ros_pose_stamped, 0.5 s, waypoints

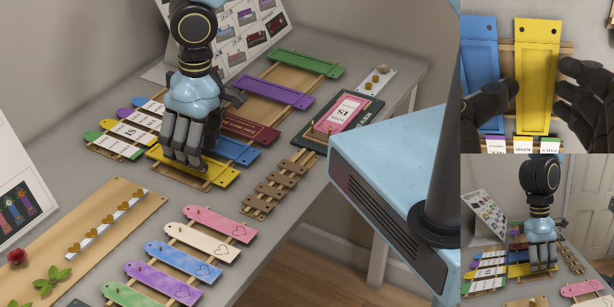R 468 329 54, 0 0 -100, -54 84 0, 42, tips 0 -34 176, 30 32 178, 0 32 178, -30 32 178. Camera -551 719 853, 73 -33 -60, -41 -91 -1
pose: {position: {x: 0.4678, y: 0.3295, z: 0.0544}, orientation: {x: 0.282, y: -0.959, z: 0.002, w: 0.002}}
gripper: {position: 0.0424}
thumb: {thumb_x: 0.0000, thumb_y: -0.0340, thumb_z: 0.1756}
index: {index_x: 0.0303, index_y: 0.0320, index_z: 0.1782}
middle: {middle_x: 0.0000, middle_y: 0.0317, middle_z: 0.1780}
ring: {ring_x: -0.0303, ring_y: 0.0321, ring_z: 0.1779}

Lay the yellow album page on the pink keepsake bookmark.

pose: {position: {x: 0.4662, y: 0.3292, z: 0.0392}, orientation: {x: 0.282, y: -0.959, z: 0.002, w: 0.002}}
gripper: {position: 0.0409}
thumb: {thumb_x: 0.0000, thumb_y: -0.0330, thumb_z: 0.1757}
index: {index_x: 0.0303, index_y: 0.0300, index_z: 0.1782}
middle: {middle_x: 0.0000, middle_y: 0.0297, middle_z: 0.1780}
ring: {ring_x: -0.0303, ring_y: 0.0311, ring_z: 0.1779}
